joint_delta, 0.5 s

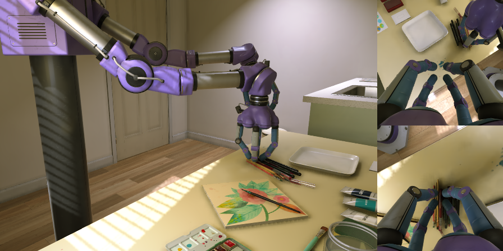R joints 41 -10 50 29 -112 65, 700 -145 770, 0 0 -100, 92 -39 0, 22, tips 0 -21 179, 21 0 178, 0 21 179, -21 0 178. L joints 52 -4 42 63 -98 90, 796 53 897, 17 -58 -79, -57 -71 41, 29, tips 0 24 179, 24 0 179, 0 -24 179, -24 0 179. Camera 395 -1041 1117, 7 97 -25, 100 -8 0

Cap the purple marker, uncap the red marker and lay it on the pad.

R534500433480548484501t500501499i500500500m500500500r500500500 L501500499500500500500t500500500i500500500m500500500r500500500
